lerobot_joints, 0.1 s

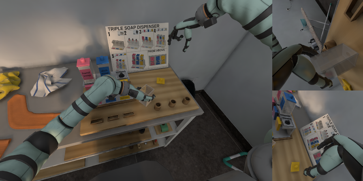R joints 72 83 -37 101 122 -89 34, 519 -299 1143, 0 0 -100, 86 50 0, 40, tips 12 3 105, 13 76 105, 5 36 62. L joints 54 13 -42 90 100 -64 -94, 452 -163 948, 50 -71 -50, 82 57 0, 67, tips 12 1 104, 20 -79 105, 6 -79 106. Torso joints 244. Base. Head -14 43. Camera 138 -22 1365, 62 -18 -77, -24 -97 3
{"right_j1.pos": 72.1, "right_j2.pos": 83.1, "right_j3.pos": -37.0, "right_j4.pos": 101.0, "right_j5.pos": 122.0, "right_j6.pos": -89.0, "right_j7.pos": 33.9, "right_grip.pos": 50, "right_thumb_x.pos": 12.5, "right_thumb_y.pos": 3.0, "right_thumb_z.pos": 104.7, "right_index_x.pos": 12.6, "right_index_y.pos": 75.5, "right_index_z.pos": 105.0, "right_middle_x.pos": 5.2, "right_middle_y.pos": 36.5, "right_middle_z.pos": 62.4, "left_j1.pos": 53.9, "left_j2.pos": 13.4, "left_j3.pos": -42.5, "left_j4.pos": 89.9, "left_j5.pos": 100.3, "left_j6.pos": -64.3, "left_j7.pos": -93.8, "left_grip.pos": 83, "left_thumb_x.pos": 12.4, "left_thumb_y.pos": 0.6, "left_thumb_z.pos": 104.4, "left_index_x.pos": 20.1, "left_index_y.pos": -78.6, "left_index_z.pos": 105.4, "left_middle_x.pos": 5.8, "left_middle_y.pos": -79.0, "left_middle_z.pos": 105.7, "t1.pos": 244.2, "forward.pos": 0.0, "left.pos": 0.0, "turn_left.pos": 0.0, "pan.pos": -14.0, "tilt.pos": 42.9}

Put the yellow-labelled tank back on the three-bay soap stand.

{"right_j1.pos": 72.1, "right_j2.pos": 83.1, "right_j3.pos": -37.0, "right_j4.pos": 101.0, "right_j5.pos": 122.0, "right_j6.pos": -89.1, "right_j7.pos": 34.0, "right_grip.pos": 50, "right_thumb_x.pos": 12.5, "right_thumb_y.pos": 3.1, "right_thumb_z.pos": 104.7, "right_index_x.pos": 12.7, "right_index_y.pos": 75.8, "right_index_z.pos": 105.0, "right_middle_x.pos": 5.2, "right_middle_y.pos": 36.5, "right_middle_z.pos": 62.6, "left_j1.pos": 54.2, "left_j2.pos": 16.3, "left_j3.pos": -42.2, "left_j4.pos": 95.3, "left_j5.pos": 100.5, "left_j6.pos": -65.1, "left_j7.pos": -89.2, "left_grip.pos": 83, "left_thumb_x.pos": 12.6, "left_thumb_y.pos": 1.3, "left_thumb_z.pos": 104.3, "left_index_x.pos": 20.2, "left_index_y.pos": -78.5, "left_index_z.pos": 105.4, "left_middle_x.pos": 5.8, "left_middle_y.pos": -79.7, "left_middle_z.pos": 105.7, "t1.pos": 244.2, "forward.pos": 0.0, "left.pos": 0.0, "turn_left.pos": 0.0, "pan.pos": -14.0, "tilt.pos": 43.1}
